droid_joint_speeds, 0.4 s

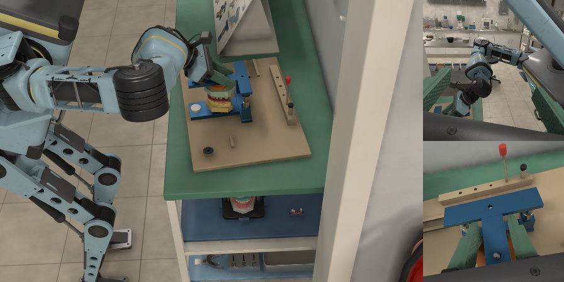R joints 131 30 -110 125 39 -77 -77, 536 -82 118, 78 8 -62, 9 -100 -1, 37. L joints 87 38 -1 111 -47 82 -26, 371 193 448, -14 -99 -7, -97 15 -18, 110. Torso joints 407. Camera 514 -1193 990, -3 71 -70, 100 -3 -6

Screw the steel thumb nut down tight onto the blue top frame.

[0.24, 0.11, 0.16, 0.02, 0.43, 0.04, -0.28, 0.66, 0.00, 0.00, 0.00, 0.00, 0.00, 0.00, 0.00, 0.00, 0.000]
